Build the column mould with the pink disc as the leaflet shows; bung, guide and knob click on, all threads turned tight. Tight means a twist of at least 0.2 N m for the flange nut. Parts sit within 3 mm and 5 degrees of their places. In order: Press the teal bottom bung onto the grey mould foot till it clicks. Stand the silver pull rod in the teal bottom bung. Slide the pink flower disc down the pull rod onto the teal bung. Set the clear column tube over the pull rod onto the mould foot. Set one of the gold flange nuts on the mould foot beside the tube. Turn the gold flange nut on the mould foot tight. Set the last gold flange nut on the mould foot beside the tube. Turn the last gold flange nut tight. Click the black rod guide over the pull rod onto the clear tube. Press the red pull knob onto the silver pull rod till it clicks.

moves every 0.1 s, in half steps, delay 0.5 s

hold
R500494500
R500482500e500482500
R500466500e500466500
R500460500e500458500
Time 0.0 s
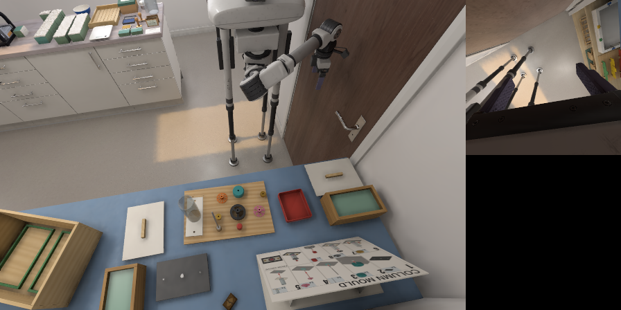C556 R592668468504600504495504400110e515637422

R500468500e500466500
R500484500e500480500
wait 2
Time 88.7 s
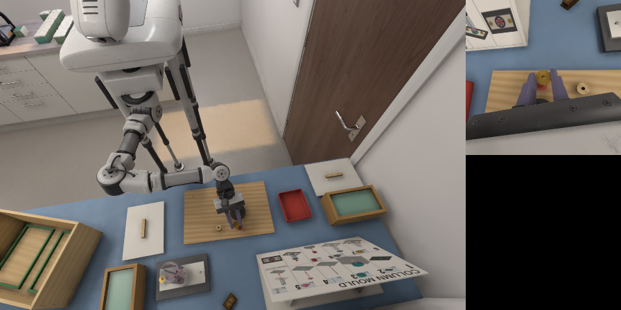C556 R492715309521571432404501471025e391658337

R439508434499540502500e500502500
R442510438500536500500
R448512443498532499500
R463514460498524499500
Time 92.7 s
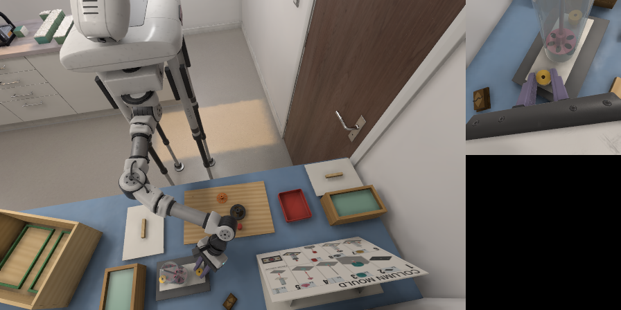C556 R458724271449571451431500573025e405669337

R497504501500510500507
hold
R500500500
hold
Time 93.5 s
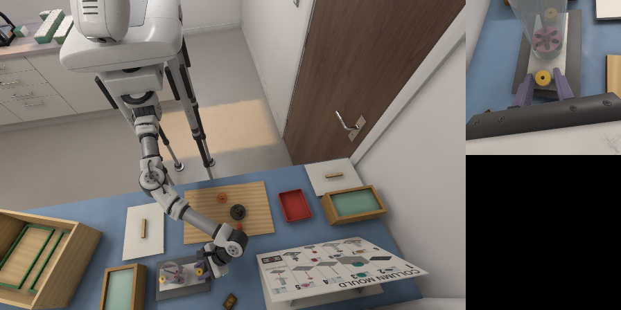C556 R457724272436571470458500591034e420672340

R518500506
R530500513
R525502517
R501500514e489486498
R472500500e470478492
R455500482
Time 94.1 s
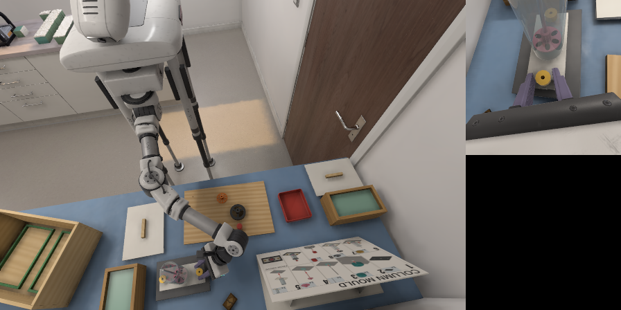C556 R457724272436571470458500591032e420672339

R464504471
R490506473
R527500493500502500500
R546498513
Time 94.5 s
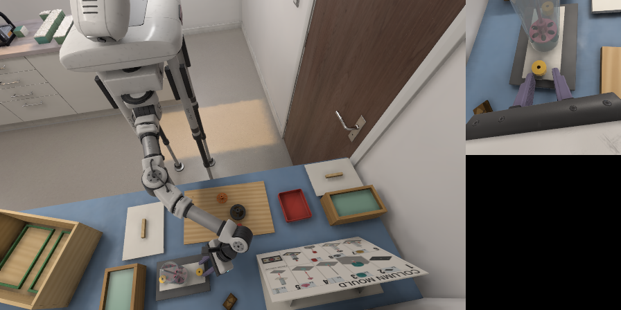C556 R461724274436571470457500590032e423672340

R537498524
R506500525
R470500508
R453500486
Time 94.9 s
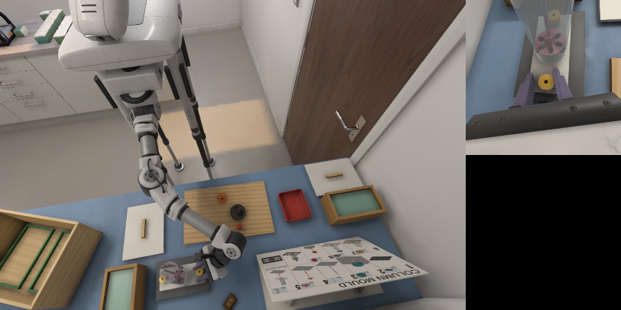C556 R456724270436571471458500591033e420670339

R467502473
R492504474
R528500491
R546500513
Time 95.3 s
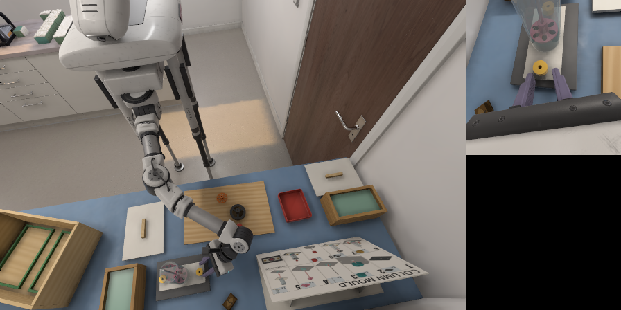C556 R461724274436571470458500591032e424670340

R539500525
R508500526
R472500509
R454498487
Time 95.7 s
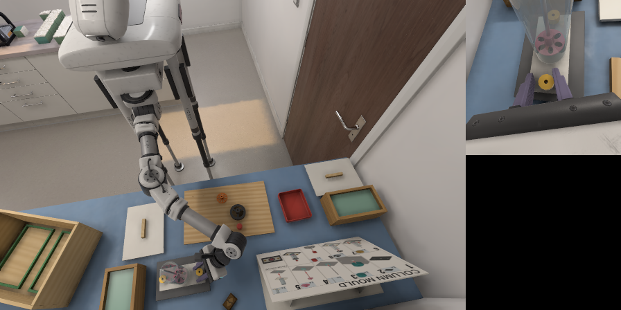C556 R456724270436571471458500591033e420670340

R464502474
R492506474
R527502493
R546500513
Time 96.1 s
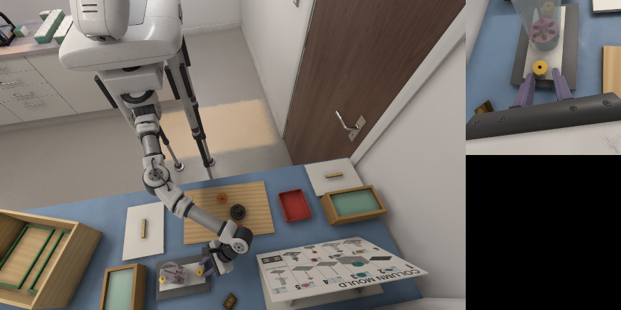C556 R461724274436571470458500591032e424670340

R537498524
R506500525
R470500508
R454500487
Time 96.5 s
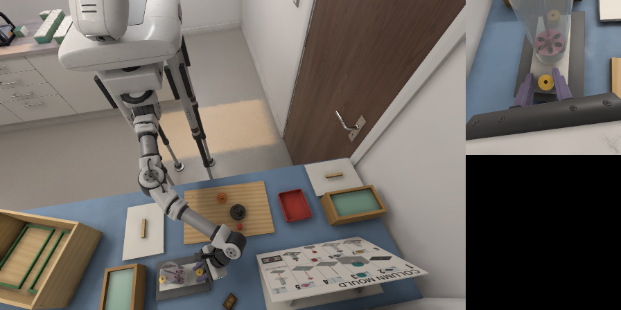C556 R456724270436571471458500591033e420670339

R466502475
R491504476
R528500491
R547500514
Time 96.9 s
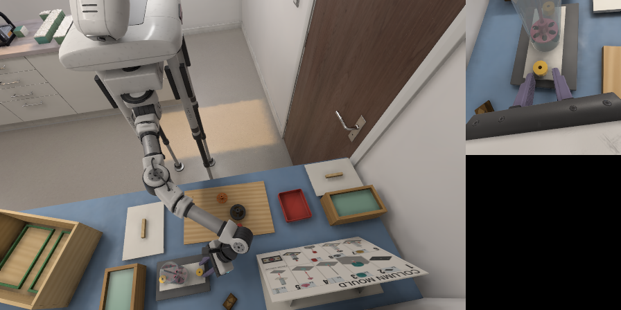C556 R461724274436571470458500591032e424670340

R538500527
R508500526
R471500506
R454498487
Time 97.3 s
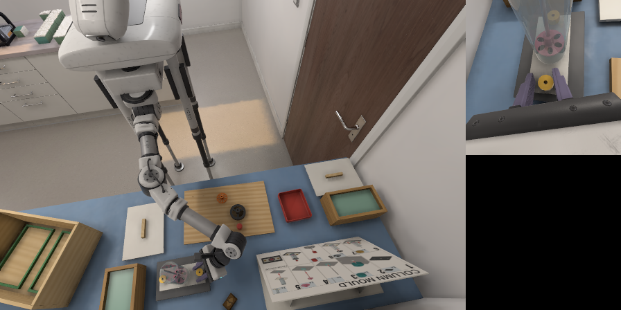C556 R456724270436571470458500591033e420669339

R464502474
R493504477
R527502493
R546500513
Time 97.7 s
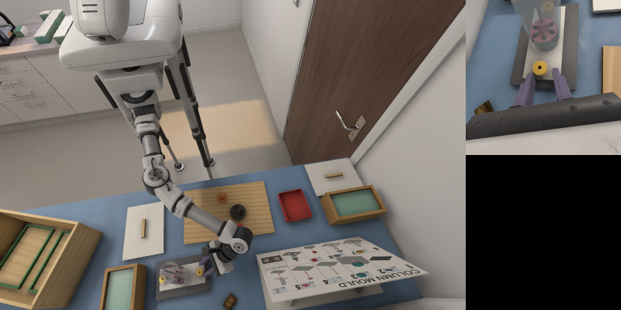C556 R461724274436571470458500591032e424670340

R536500526
R508500526
R471500506
R454498487
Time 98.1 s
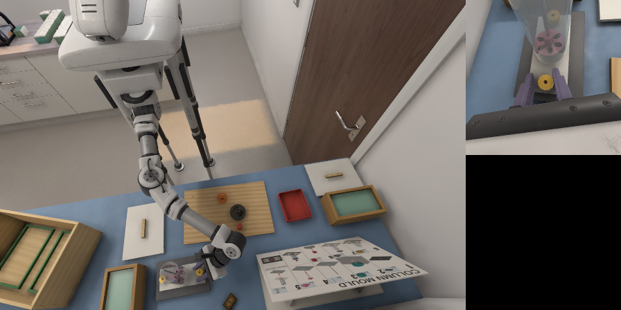C556 R456724270436571470458500591033e420669339

R462500473
R492506474
R527502493
R546498513
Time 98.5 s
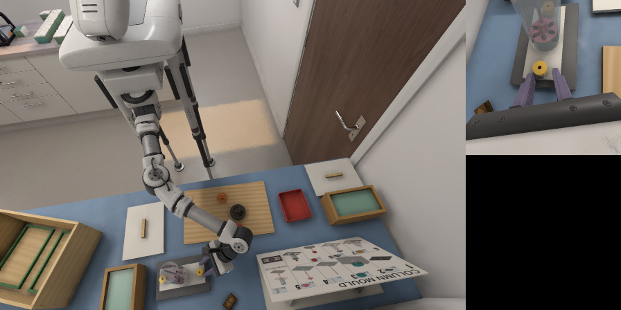C556 R461724274436571470458500591032e424670340

R538498518
R516498516
R499500509
hold
